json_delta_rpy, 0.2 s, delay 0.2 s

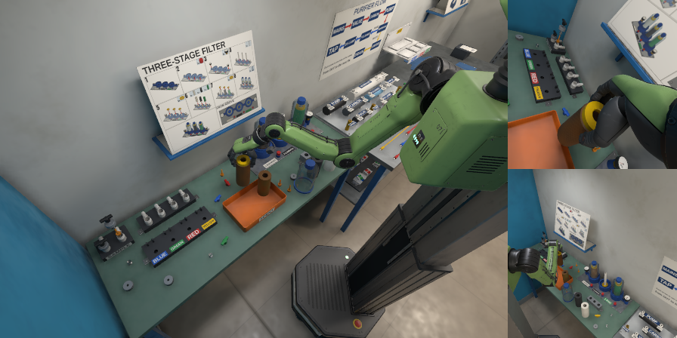R 583 -177 253, 0 0 -100, 100 -8 0, 48, tips 15 14 124, 24 77 125, 6 78 126, -11 43 56. Base. Camera 518 479 1010, 2 -64 -77, -100 -8 3

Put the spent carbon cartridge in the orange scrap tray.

{"arm": {"position": {"x": -0.4, "y": -0.8, "z": 0.3}, "grip": 0.35}, "base": {"forward": 2.0, "left": 0.0, "turn_left": 1.8}}
